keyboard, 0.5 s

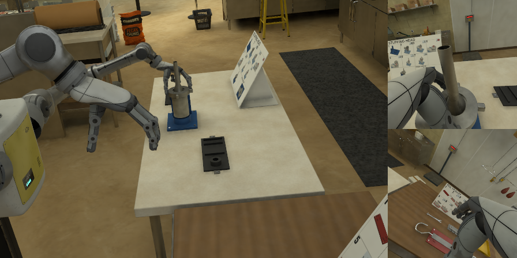R -181 404 773, 0 100 0, 100 0 1, 104, tips 9 -10 133, 25 112 135, 7 113 135, -11 113 131. L -142 745 1884, 17 90 -40, -93 1 -37, 89, tips 10 4 134, 25 -102 135, 7 -101 135, -11 -47 60. Base. Camera 1794, -4 45 89, 100 10 0

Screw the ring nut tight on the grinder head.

L> d1 e3 x15 index 1 0 0
